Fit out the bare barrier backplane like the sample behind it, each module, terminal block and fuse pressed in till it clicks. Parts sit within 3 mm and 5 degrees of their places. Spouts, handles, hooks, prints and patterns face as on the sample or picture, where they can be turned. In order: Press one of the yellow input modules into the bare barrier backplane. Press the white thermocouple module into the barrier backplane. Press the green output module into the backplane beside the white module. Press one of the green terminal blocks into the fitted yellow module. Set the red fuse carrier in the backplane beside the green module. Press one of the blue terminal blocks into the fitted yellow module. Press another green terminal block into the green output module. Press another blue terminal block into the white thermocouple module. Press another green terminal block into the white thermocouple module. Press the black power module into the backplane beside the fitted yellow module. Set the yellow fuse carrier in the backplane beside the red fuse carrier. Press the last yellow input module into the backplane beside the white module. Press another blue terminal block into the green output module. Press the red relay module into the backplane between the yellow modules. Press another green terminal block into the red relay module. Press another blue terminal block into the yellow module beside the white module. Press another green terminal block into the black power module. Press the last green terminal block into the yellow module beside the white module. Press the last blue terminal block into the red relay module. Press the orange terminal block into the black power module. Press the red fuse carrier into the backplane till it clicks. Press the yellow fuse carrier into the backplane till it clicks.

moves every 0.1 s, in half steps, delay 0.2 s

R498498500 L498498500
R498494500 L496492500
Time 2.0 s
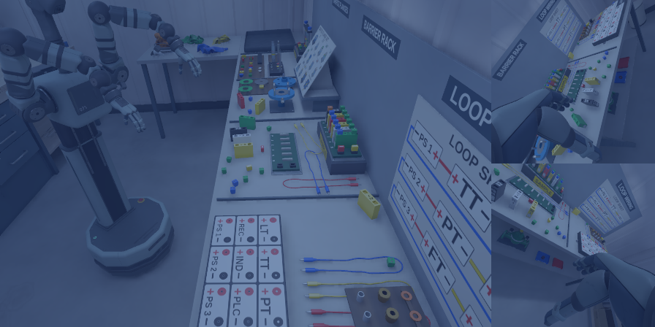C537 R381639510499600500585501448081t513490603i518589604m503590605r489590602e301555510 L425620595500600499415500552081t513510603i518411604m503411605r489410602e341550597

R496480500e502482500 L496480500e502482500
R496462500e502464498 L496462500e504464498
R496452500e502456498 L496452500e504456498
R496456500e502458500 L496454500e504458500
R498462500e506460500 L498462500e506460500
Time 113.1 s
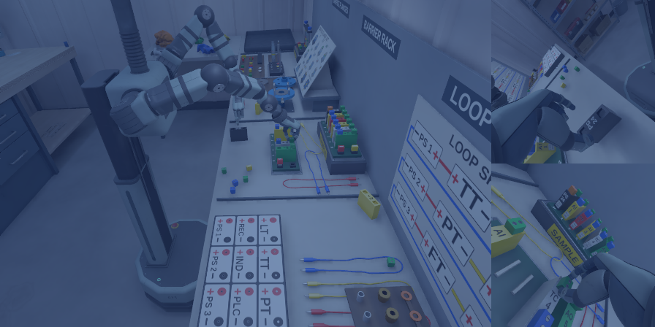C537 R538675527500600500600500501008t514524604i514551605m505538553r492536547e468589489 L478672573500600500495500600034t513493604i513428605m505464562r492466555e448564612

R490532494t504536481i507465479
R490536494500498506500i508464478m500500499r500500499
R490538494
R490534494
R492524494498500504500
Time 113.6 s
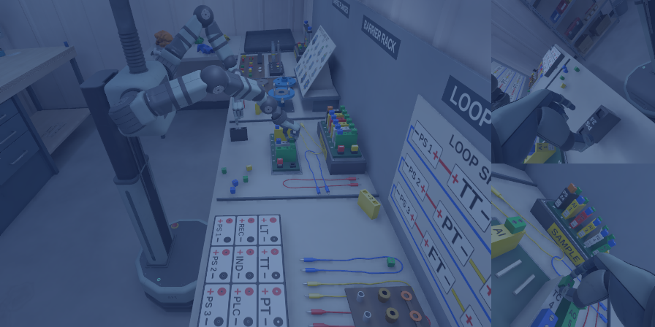C537 R538676527500600502600500501006t513526604i513551605m506538553r492536547e468590488 L477672573500600500495500600034t513493604i513428605m505464562r492466555e448564612

R494514496
R496506496498498502500
R498498498498498500500
hold
hold
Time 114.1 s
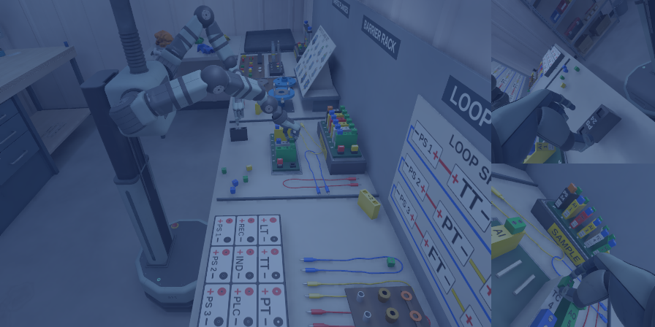C537 R538676527499600501600501501006t513525604i513551605m506538552r492536547e468589488 L478672573500600500495500600034t513493604i513428605m505464562r492466555e448564612

Rt503528488i506472486 L496510496t500498500i500502500
R498502496t501510497i502489496 L496522492t500494500i500505500
Rt500499500i500500499 L498532492500502498500i500505500
Ri500501500 L498536492t500495500i500505500
Rt500500499 L498534494t500496500i500505500
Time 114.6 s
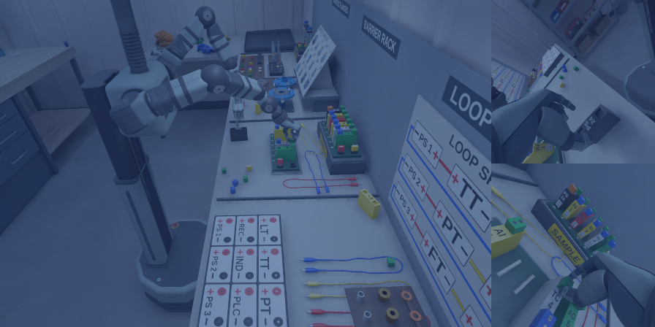C537 R538676527500600500600500501008t513524604i513551605m506538552r492536547e468589489 L478675572500600500495500600030t513490604i513432605m505464562r492466555e451567612

R498498498t500500499i500501500 L498526496t500496500i500505500
R498480498t500498500i500502500e502498494 L498520498t500496500i500505500
R496464498t500495500i500507500m500499502r500499502 L498516498t500496500i500505500
R488464492t500491501i500510500m500499504r500498505 Lt500496500i500505500
R476472488500496500500t500490501i500511500m500500505r500498505 Li500505500
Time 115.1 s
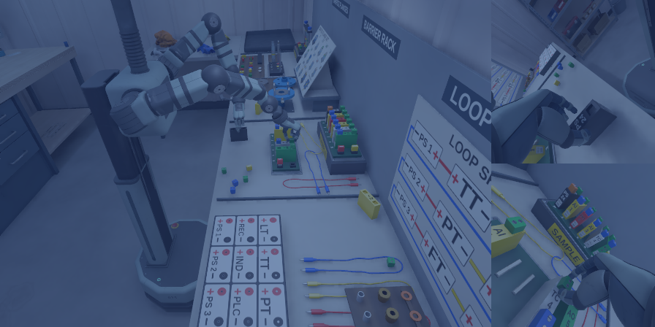C537 R538673527499600500600501501012t513521604i513554605m506538552r492536547e468587487 L478683572500600500496500600020t513484604i513439605m505464562r492466555e456572612

R458484480500492500500t500490500i500511500m500500505r500499505 Lt500496500i500505500
R438492472500490500500t500491500i500510500m500500505r500500504 Li500505500
R422498462500488500500m500500504r500500503 Lt499496500i500505500
R412502458500484500500m500500503r500500502 Lt499496500i500506500
R408506456500484500500 Lt500498500i500504499
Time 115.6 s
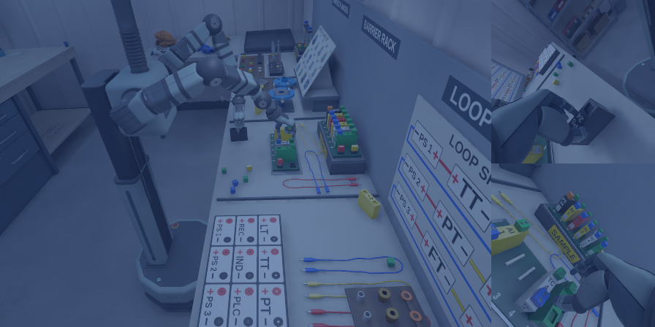C537 R530669524499600500600501506031t513509604i513569606m506537559r492534553e466579480 L478684572500600500495500600012t513480604i513445606m505464562r492466555e456572612

R406508456500484500500 Lt501492498i501508497m500500498r500500499
R406512456500484500500 Lt502486496i502512495m500500497r500500497
R410518456500484502500 L498496500t501485496i502513495
R420526462500486502500 L498478498t501485496i502514495m500500497
R434534468500488500500 L502456498m500500497r500500498
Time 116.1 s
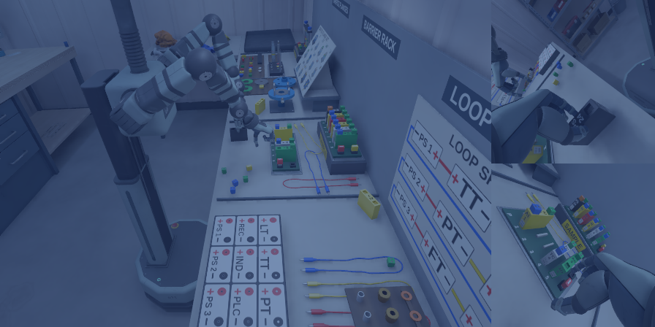C537 R506670512500600500598500520037t513506605i513573605m506537562r492534555e462569466 L478684572500600500495500600010t513478604i513448605m505464561r492466554e456572612

R456538480500492500500 L514436498r500500498
R478536490 L532426498m500500497r500500498
R492522496 L556432498500502500500
L578446498500504500500m500500497r500500498
L592462496500504500500
